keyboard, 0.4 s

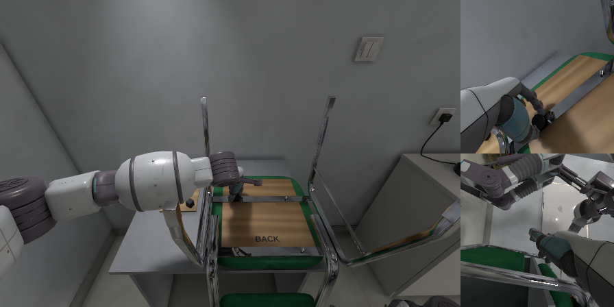R 320 705 215, -69 37 62, -72 -33 -61, 0, tips 83 118 98, 33 101 130, 7 105 137. L 18 563 515, 0 100 0, -14 0 -99, 3, tips 7 -42 153, 38 -76 155, 9 -55 87. Base. Head 0 35. Camera 1402, 0 58 81, 100 0 0

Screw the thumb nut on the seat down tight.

L> thumb -12 19 3 index 9 -17 5
